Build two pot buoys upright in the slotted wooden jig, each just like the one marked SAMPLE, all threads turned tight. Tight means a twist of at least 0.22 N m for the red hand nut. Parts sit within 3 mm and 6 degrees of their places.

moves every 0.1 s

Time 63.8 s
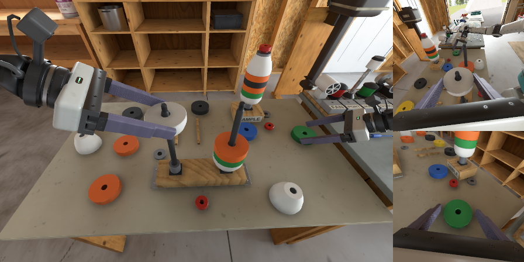C546 R610617357442570542559500581108e622568259 L485559312579555526531500405089e374504249 E500546

R498508502500500500469 L500548500
R499505501 L499548500
L499547500
L500544500
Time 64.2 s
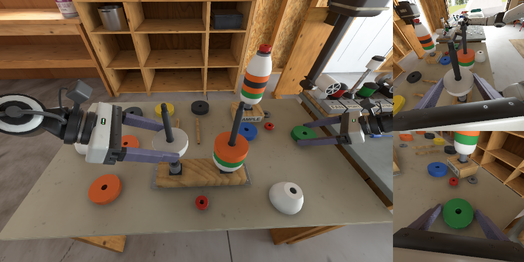C546 R610619358442570542559500581100e621569260 L485580312579555526531500405089e374512257 E500546

L500540500
L499531500
L499520500500500500521
L500510500
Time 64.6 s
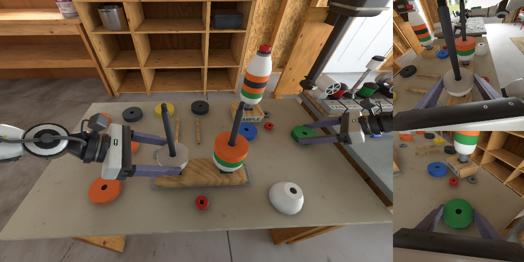C546 R610619358442570542559500581089e621569260 L485594312579555526531500405089e374520262 E500546

hold
hold
hold
hold
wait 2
